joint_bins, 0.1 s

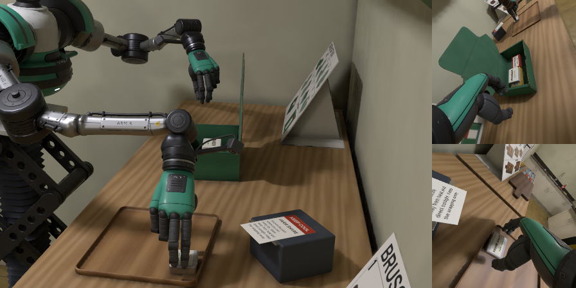R joints 63 48 -47 56 25 -89 83, 581 -553 40, -1 -1 -100, 11 -99 0, 72, tips 15 5 125, 24 92 126, 6 91 125, -10 40 65, -22 39 58. L joints 55 56 -41 115 79 -71 -13, 484 152 145, 10 2 -100, -52 85 -4, 35, tips 15 -22 124, 24 -72 125, 6 -72 125, -10 -40 67, -21 -39 60. Torso joints 269. Base. Camera 770 -1414 533, -14 94 -32, 99 16 2

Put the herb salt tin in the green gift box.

127 127 128 127 128 129 128 178 128 128 128 128 127 128 128 128 128 128 128 128 128 128 128 128 128 128 128 128 128 128 93 128 128 128 128 128 128 128 128 128 128 128 128 128 128 128 128 128 128 128
